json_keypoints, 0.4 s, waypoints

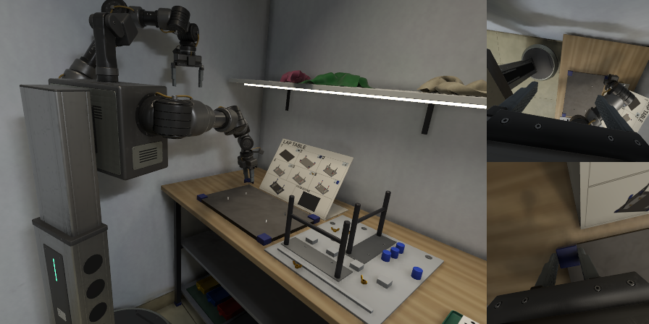R 721 -174 57, 19 -7 -98, -35 -94 0, 37. L 450 21 527, 0 0 -100, 90 -43 0, 110. Base. Camera -543 -849 573, 83 47 -29, 51 -86 6
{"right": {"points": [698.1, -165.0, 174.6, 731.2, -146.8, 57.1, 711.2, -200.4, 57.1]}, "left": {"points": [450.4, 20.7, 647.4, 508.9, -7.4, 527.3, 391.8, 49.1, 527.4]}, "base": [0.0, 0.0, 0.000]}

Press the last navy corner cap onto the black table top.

{"right": {"points": [698.0, -165.0, 171.2, 729.7, -151.0, 53.8, 712.8, -195.9, 53.7]}, "left": {"points": [450.5, 20.1, 647.2, 508.9, -8.0, 527.2, 391.8, 48.5, 527.3]}}
